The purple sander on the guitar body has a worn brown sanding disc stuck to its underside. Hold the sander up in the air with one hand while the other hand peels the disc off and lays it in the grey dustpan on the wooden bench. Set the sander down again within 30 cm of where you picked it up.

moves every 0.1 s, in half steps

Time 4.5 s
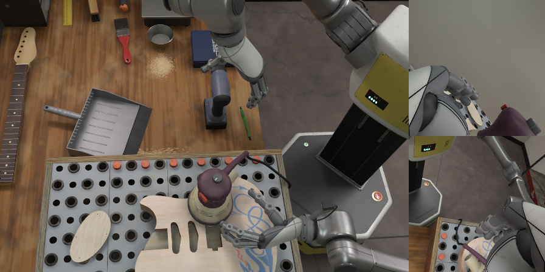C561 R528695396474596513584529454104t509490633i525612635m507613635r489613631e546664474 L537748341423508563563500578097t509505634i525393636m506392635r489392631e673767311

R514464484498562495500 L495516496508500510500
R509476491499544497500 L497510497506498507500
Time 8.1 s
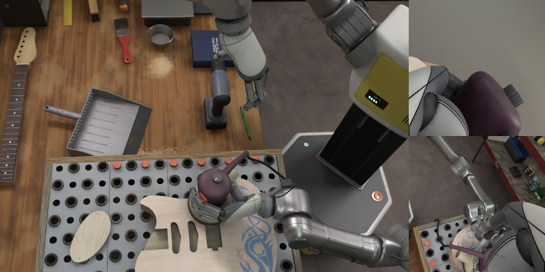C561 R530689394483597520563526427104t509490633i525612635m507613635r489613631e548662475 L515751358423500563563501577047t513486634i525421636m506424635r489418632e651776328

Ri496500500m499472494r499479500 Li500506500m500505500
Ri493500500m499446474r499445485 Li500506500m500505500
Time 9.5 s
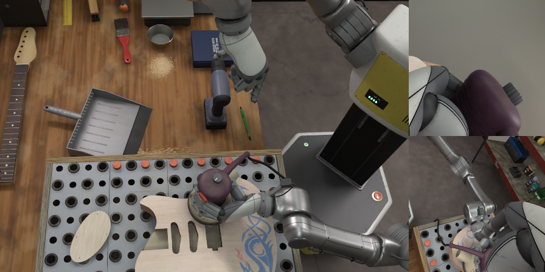C561 R530689394483597520563526427072t509490633i516610635m506547580r490543571e548662475 L515751358422500563563500577025t514476631i525431634m507439634r489419631e651776328

Lt501468491
Rt501505501i500498501 L505494498t501467491
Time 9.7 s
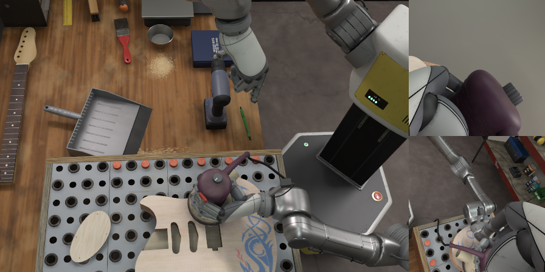C561 R530689394483597520563526427072t509490633i516609635m506547580r490543571e548662475 L515751358422500563563500578026t514478632i525432633m505440634r489420631e651776328

R507498499t502508501i500494500 L505488498t502466491
R509498495501500503500t502511500i500491500 L505478498t501465491i497520494
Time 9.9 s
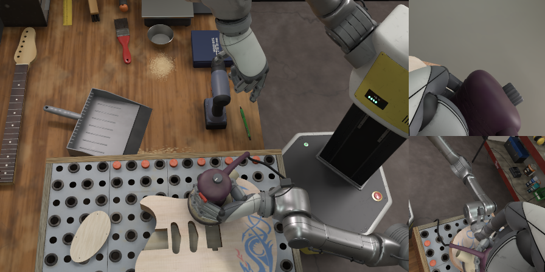C561 R530689393483597520563526427063t510496634i517604636m506547580r490543571e548662475 L515750358422500563563500578026t514478632i525432633m505440634r489420631e651776328

R513496491505500504500t502510500i500491500 L505460498t501465490
R517496488506500505500t502510499i500491499 L507446503504502500500t501465491
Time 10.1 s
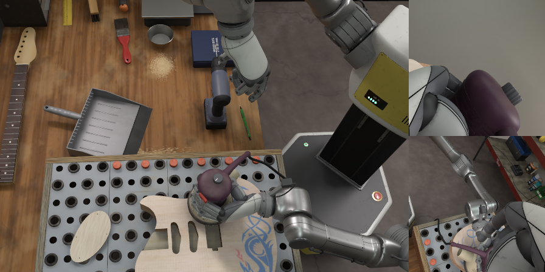C561 R531689392481596522563529428053t511503634i517599636m506547580r490543571e549661473 L515747357423499563563500577026t514477632i524431634m505440634r489421631e651775327

R521496488506500505500t502510496i500490495 L508442506512502497500t501465490i498521493
R521496488506500505500t503510493i500489492 L510452507522502495500t500466491
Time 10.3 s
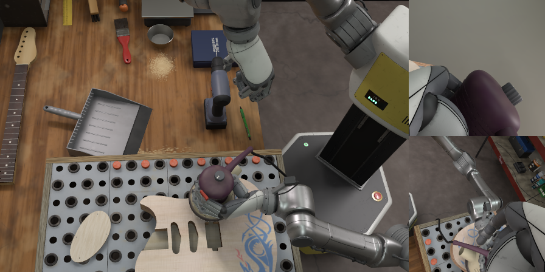C561 R533689390480595524562532428042t512510632i517591632m506547580r490543571e550660471 L516742357423496564564495577026t514477632i523431634m505440634r489421631e650773327

R517498486506500507500t503510490i500490490 L514466509534504494500t500466491
R518498484506500507500t502509492i500491493 L516480508543504493500t500466491r500507499
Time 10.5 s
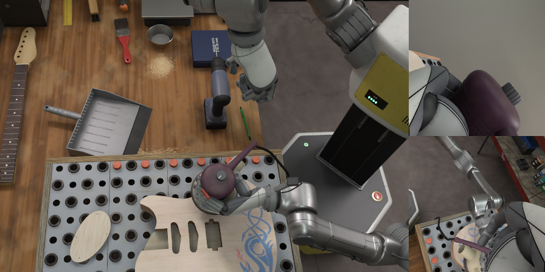C561 R534689389477594526561535429032t514517625i517584626m506547580r490543571e551659469 L517739358424488564565483574026t514478632i523431634m505440634r489421631e650774328

R518498484506500505500t501505499i500498500 L518488508550504492500t500466490i499521493
R520498485506500505500t500510500i501490499m500500497r500501498 L519490511554506492500t499466490e502528519
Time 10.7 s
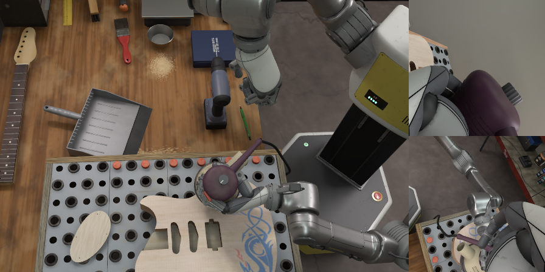C561 R535689387476593529561538430028t515520624i517582626m506547580r490543571e552658467 L519738359425477562566468568025t514477632i524431634m505440634r489421631e650779331

R520498485506500507500t499497501i500499499m500501500r499500500 L518490513554506492500t499466490e504512506
R520496485506500507500t500498497m500500501 L518490513555506490500t499467491e506502496
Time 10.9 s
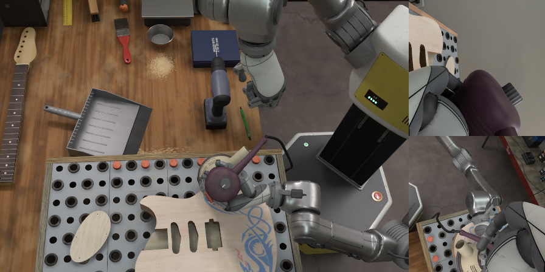C561 R537689385473591531560541431025t515521624i517578624m506547579r489544571e553657465 L520738360426466558567454559025t514477632i524431634m505440634r490421631e651781332

R518496484506500505500t500498498i500502499r500500501 L518492513555506490500t498467491e507500494
R518498484506500505500 L519490511555506490500t498467491e508498493
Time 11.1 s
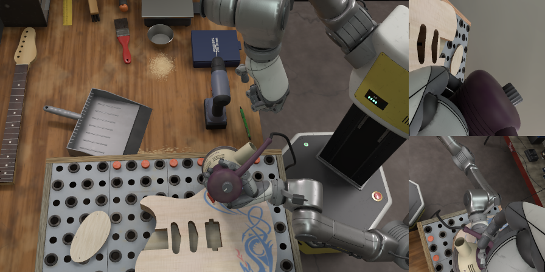C561 R538688384472590533559543432026t515520622i517579624m506547581r489543571e555656462 L522737361426456551567442546025t514477632i524431634m505440634r490421631e652782332

R518498484506500507500t500505500i501493498m500500499 L516490512553506490500t498467491e506502496
R520498485506500507500t501515497i502484495m500500497r500500497 L517492515554506488500t498467491e503508503
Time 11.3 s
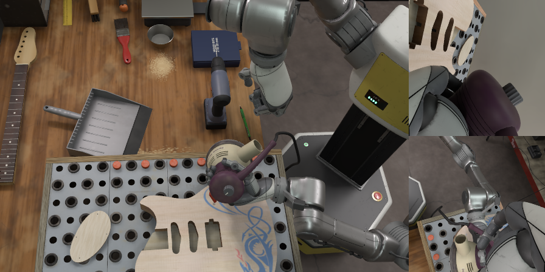C561 R540689382470589535558546433021t515523622i518575623m506547580r489544571e556655459 L524737361426448543566432532025t514477632i524431634m505440634r490421631e652783332

R519496487506500507500t500501500i499501501m500501500r500499500 L519492516555506486500t498467491e504506502
R519496487508500506500i499507502m500500501r500500501 L520492514555506486500t497467491e504498495
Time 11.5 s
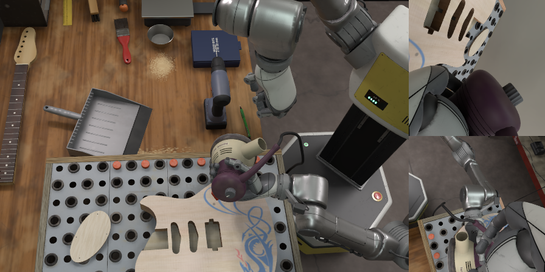C561 R541688380468587537557549434016t516528622i518572623m507547579r489543570e557655457 L525736362425443534564425516025t514477632i524431634m505440634r490421631e653785332

R520498485508500506500 L518492513556506484500t497467491e506494492
R519500482506500505500 L516492512554506483500t497467491e503498497
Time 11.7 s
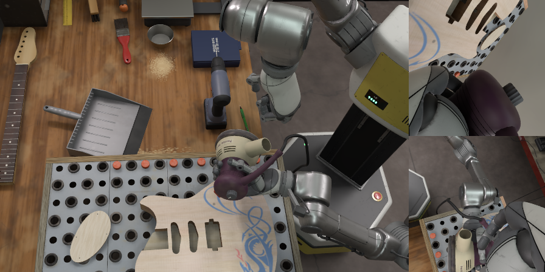C561 R543688379466585540556552436023t515523622i517578624m507547580r489544571e559654454 L527736363423441524561421499025t514477632i524431634m505440634r490421631e654785332

R518498484506500507500 L518492513554508483500t497467491e503500499
R519498487506500507500 L517492515556508484500t496467491e503498495
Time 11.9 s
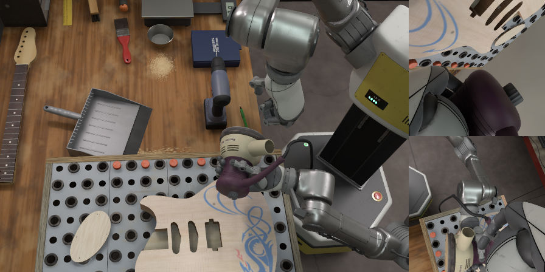C561 R544688377464583542555555437023t515523622i517579624m507547580r489544572e561653451 L529737364421440514557420481025t514477632i524431634m505440634r490421631e654786333

R519498487506500507500 L520490514556506484500t496467491e503496493
R518498484506500505500 L518490513554506483500t496467491e501498498
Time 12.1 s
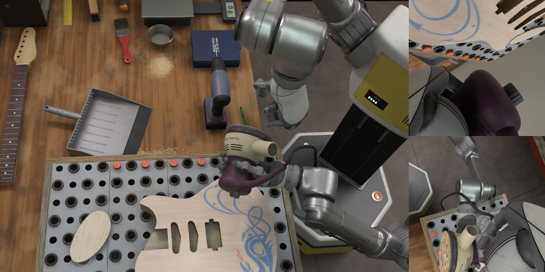C561 R545688375462582544553558438024t515523622i517579624m506547580r489544572e562653449 L531737365419442504553423464025t514477632i524431634m505440634r490421631e655787332

R518498484506500505500 L518492513555506481500t496467491e500500500
R518498484506500505500 L518496513555506481500t495467491e500502500
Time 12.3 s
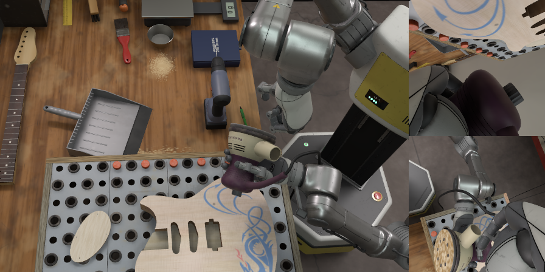C561 R547688374461580546552560440024t515523622i517579624m506547580r489544572e564653446 L532737366416446495548430448025t514477632i524431634m505440634r490421631e655787333

R517498486507500508500 L518498513556506480500t495467491e503500497
R520500485506500507500 L519502511554506479500t495467491i498520493e503498497
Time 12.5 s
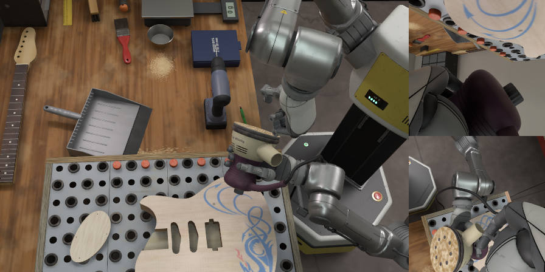C561 R548688372459578548551563441024t515523622i517579624m506547580r489544572e566652443 L534738367413453486543439433025t514477632i524431634m505440634r490421631e656789333

R520502485506498505500 L519504511553508476500t495467491e505498494
R521510483505500504500 L517506510553508476500t494467491r499507499e506498492
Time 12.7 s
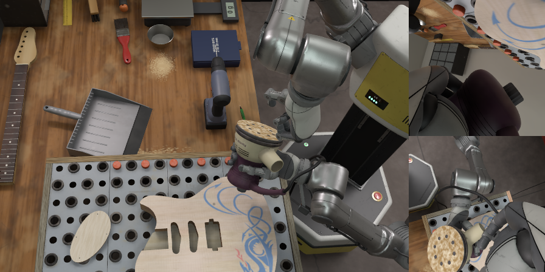C561 R550689370457576549550565443024t515523622i517579624m506547580r489544572e567652440 L536740367409463481537450422025t514477632i524431634m505440634r490421631e657789334

R522524481505500504500 L518506508555508477500t494467491i498520494e507496490
R523538480 L518506508553508476500t494467491e505504498
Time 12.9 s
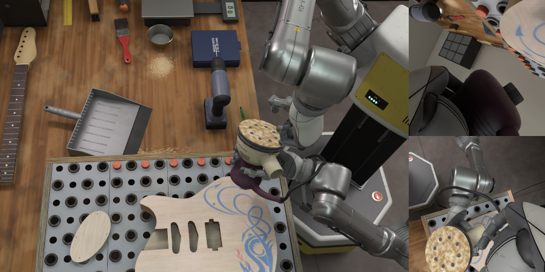C561 R551692368457574551549567444024t515523622i517579624m507547580r489544572e568653438 L538742368407473476532464412025t514477632i524430634m505440634r490422631e658790333

R526552477 L518506508553508476500t494467491e506502496
R526558477 L517504510550508479500t494467491i498521493e508498493
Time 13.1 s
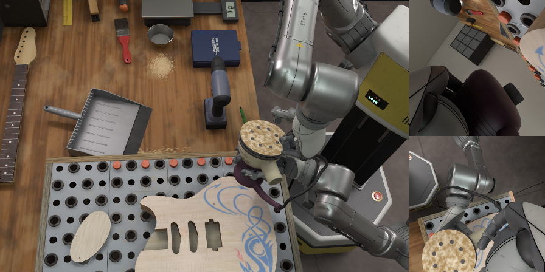C561 R554698365456574551549567444024t515523622i517579624m506547580r489544572e568653436 L539744369404485475528480406025t514477632i524430634m505440634r490422631e659791334

R524558481e481526478 L516504508544506481500t493467491e505502498
R520552485e478528481 L513502506536506484500t493467491e502508505
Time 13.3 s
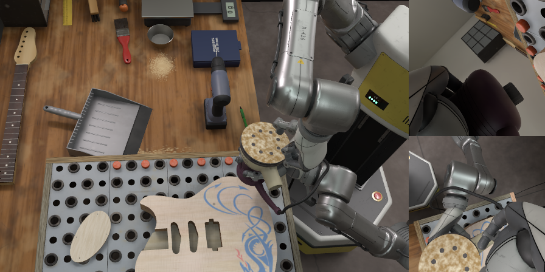C561 R556705363456574551549567444024t515523622i517579624m506547580r489544572e567655434 L541745369403494475526493404025t514477632i524431634m505440634r490422631e660792334

R512540492 L506498505523504489500t493467491m501511494r499507498e499508506
R508528497 L505496504512502492500t493467491e499500502
